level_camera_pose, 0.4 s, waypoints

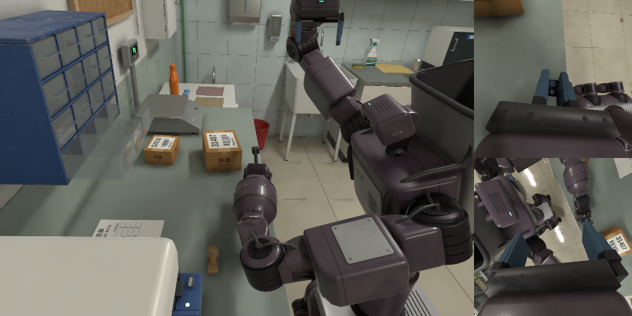R 222 146 893, -4 90 -43, -95 10 28, 94. L 106 672 977, 11 68 73, 99 0 -15, 17. Camera 733, 2 50 86, 100 -4 0
R555537473496590457405510528094 L526668494511568573599500485017

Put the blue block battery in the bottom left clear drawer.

R556537473 L520642488493568573600501509000
